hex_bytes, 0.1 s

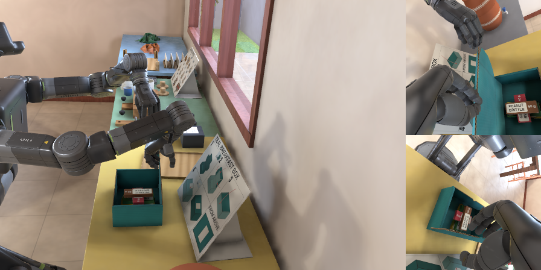R -80 638 1120, 28 90 33, -95 21 23, 38, tips 15 21 124, 21 73 125, 4 74 125, -12 74 122, -28 76 109. L -174 588 1334, 0 100 0, -54 0 84, 0, tips 14 -44 123, 21 -53 126, 4 -52 125, -13 -51 122, -28 -53 109. Base. Camera 925, 3 42 91, 100 -7 0

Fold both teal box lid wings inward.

80C81280E7FF7F08049BA8008008008008008008008008008008008008008008007AA87E79B81C79F8F2E767FA87580C8087868118007B68088007AC8067FA7AC806800800800
